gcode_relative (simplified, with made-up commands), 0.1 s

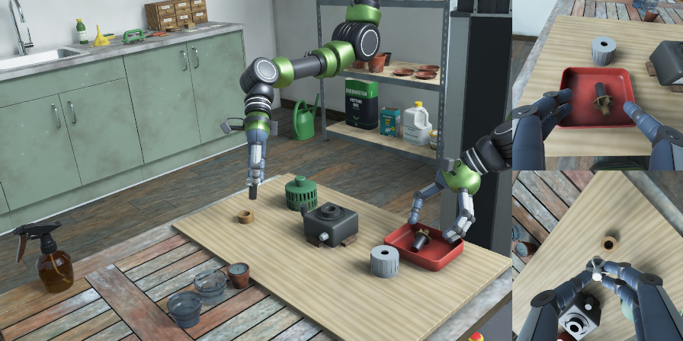R 672 -175 893, 19 3 -98, -65 -74 -15, 14, tips 0 -16 145, 12 18 147, -12 12 147. L 505 184 821, 71 -7 -71, -9 -100 0, 73, tips 0 46 145, 12 -44 147, -12 -43 147. Camera 1341 673 1381, -57 -72 -40, -75 65 -10

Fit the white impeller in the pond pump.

T1 G91 G1 X-9.2 Y20.5 Z3.5 A-0.8 B0.2 C3.5 S0.0
T2 G91 G1 X-0.4 Y0.0 Z13.9 A1.0 B1.8 C0.5 S74.3
